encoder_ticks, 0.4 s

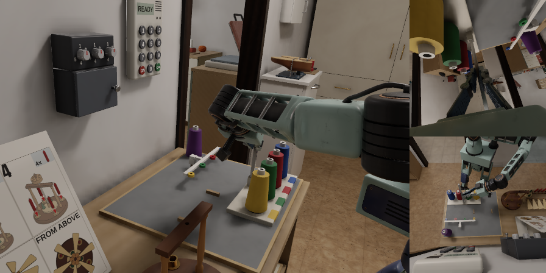R joints -101 88 -79 117 -140 -51 -106, 428 82 166, 33 -76 -56, 92 40 0, 9. Torso joints 369. Base. Camera -117 764 499, 69 -63 -35, -65 -76 8
902,3053,1145,3382,449,1465,846,9,369,0,0,2048

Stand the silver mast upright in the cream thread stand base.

906,3060,1162,3379,462,1473,852,0,368,0,0,2048
